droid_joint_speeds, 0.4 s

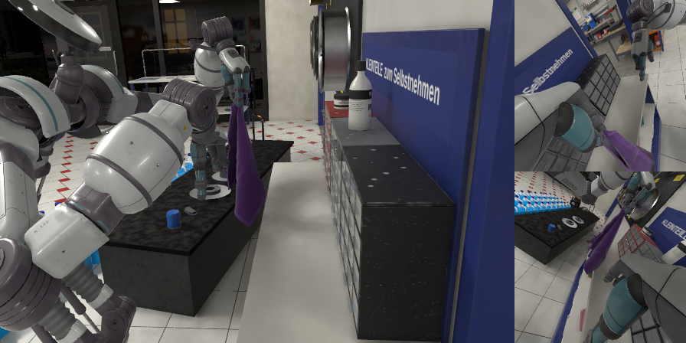R joints 74 55 -28 126 98 -85 -20, 548 -173 1092, 2 6 -100, 19 98 6, 85, tips 21 -14 152, 22 130 153, 8 55 93. L joints 90 54 -26 127 89 -94 16, 566 191 1232, 5 -4 -100, -67 74 -6, 0, tips 19 -46 154, 25 -67 156, 8 -56 78. Torso joints 443. Camera 765 -1116 1422, -11 95 -31, 99 10 -5

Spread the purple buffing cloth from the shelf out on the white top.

[0.00, 0.00, 0.00, 0.00, 0.00, 0.00, 0.00, 0.29, 0.000, 0.000, 0.000, 0.000, 0.000, 0.000, 0.000, 0.000, 0.000, 0.00, 0.00, 0.00, 0.00, 0.00, 0.00, 0.00, 1.00, 0.000, 0.000, 0.000, 0.000, 0.000, 0.000, 0.000, 0.000, 0.000, 0.000]
